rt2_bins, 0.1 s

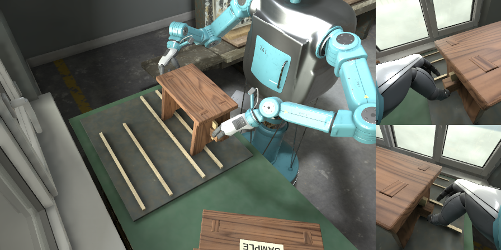R 485 -225 158, 0 50 -87, 100 0 0, 30, tips 15 15 124, 15 78 125, 6 44 75. L 485 141 157, 0 -50 -87, -100 -1 0, 30, tips 16 -15 124, 15 -78 125, 7 -43 74. Base. Camera 995 705 986, -37 -58 -73, -84 54 0

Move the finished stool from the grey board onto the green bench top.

0 129 130 123 129 129 129 174 128 128 128 128 128 128 128 128 128 128 125 124 128 128 128 174 128 128 128 128 128 128 128 128 128 128 128 128
